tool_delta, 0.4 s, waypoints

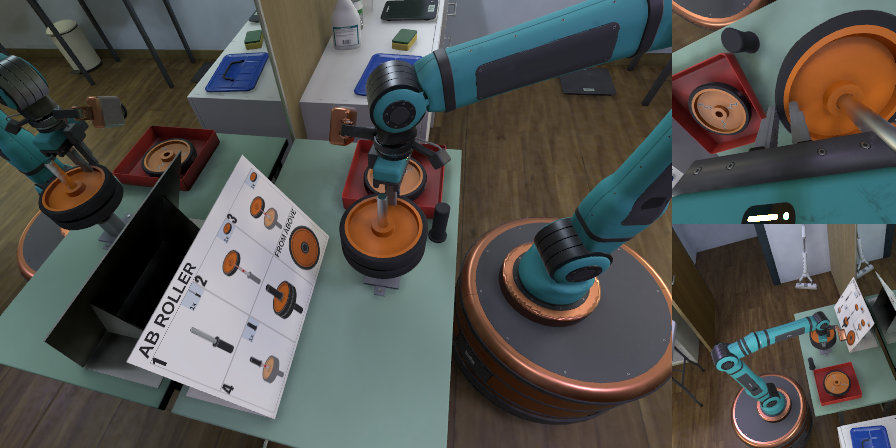R 53 547 480, 0 100 0, -35 0 -94, 17. Camera 734, -9 79 60, 99 12 0

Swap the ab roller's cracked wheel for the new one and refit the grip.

R500500499500500501539
